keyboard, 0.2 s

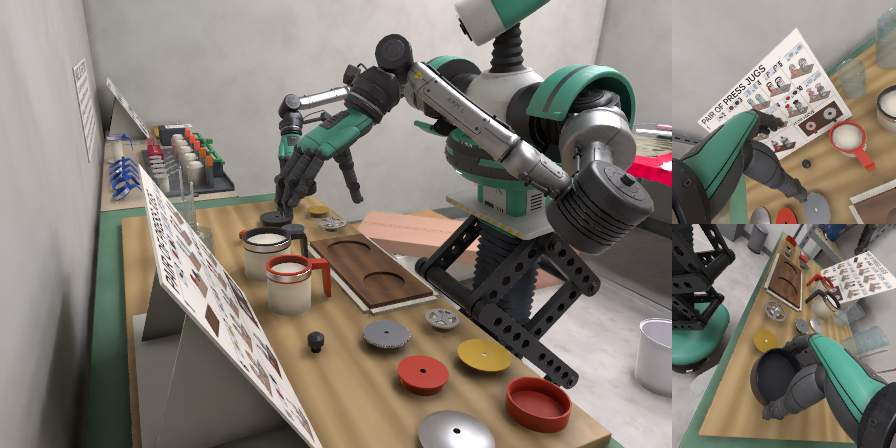R -96 383 1290, 0 100 0, 17 0 -99, 88, tips 15 -5 125, 24 97 125, 6 97 125, -10 40 58, -21 41 52. L -19 226 680, 0 100 0, 92 0 40, 96, tips 15 12 123, 21 -106 124, 4 -106 125, -13 -107 122, -28 -104 102. Base. Camera 466, 0 36 93, 100 -1 0

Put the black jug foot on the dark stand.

R> d15 r14 s39 q2 x15 little -1 2 -2
